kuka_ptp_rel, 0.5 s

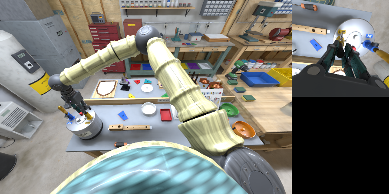R joints 107 1 69 94 -74 -69 -66, 633 251 312, 1 0 -100, 46 89 1, 19. Torso joints 814. Base. Head -20 48. Camera 124 -27 860, 63 -23 -74, -34 -94 0

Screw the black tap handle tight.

PTP_REL {A1 4.67, A2 -2.22, A3 -5.14, A4 -0.35, A5 6.00, A6 4.91, A7 53.38}
GRIP(15.8)
SET_torso({t1 -0.9})
